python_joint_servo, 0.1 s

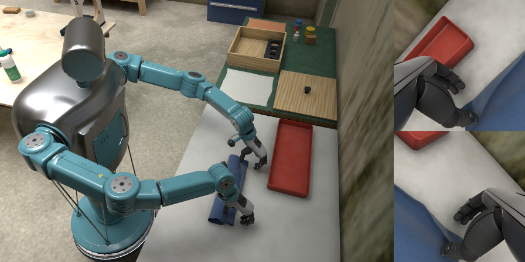R joints 101 14 -96 54 -105 65 -135, 685 -114 31, -22 0 -98, 98 0 -22, 49, tips 15 14 125, 21 76 127, 4 79 126. L joints 89 15 -71 56 56 -76 39, 685 128 29, -22 0 -98, -98 0 22, 48, tips 15 -15 126, 22 -77 127, 4 -78 127. Torso joints 210. Base. Camera 723 -630 962, -23 66 -72, 95 32 0
right.servo_j([1.755, 0.247, -1.680, 0.950, -1.824, 1.141, -2.351])
right.gripper.move(0.049)
right.move_thumb(0.015, 0.014, 0.125)
right.move_index(0.021, 0.076, 0.127)
right.move_middle(0.004, 0.079, 0.126)
left.servo_j([1.554, 0.260, -1.240, 0.970, 0.972, -1.322, 0.676])
left.gripper.move(0.048)
left.move_thumb(0.015, -0.015, 0.126)
left.move_index(0.022, -0.077, 0.127)
left.move_middle(0.004, -0.078, 0.127)
torso.move(0.210)
base.move(0.000, 0.000, 0.000)

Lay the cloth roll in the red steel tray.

right.servo_j([1.754, 0.241, -1.684, 0.941, -1.842, 1.117, -2.345])
right.gripper.move(0.066)
right.move_thumb(0.015, 0.006, 0.124)
right.move_index(0.021, 0.087, 0.125)
right.move_middle(0.004, 0.088, 0.126)
left.servo_j([1.557, 0.252, -1.241, 0.955, 0.956, -1.298, 0.675])
left.gripper.move(0.067)
left.move_thumb(0.015, -0.005, 0.124)
left.move_index(0.021, -0.088, 0.125)
left.move_middle(0.004, -0.088, 0.125)
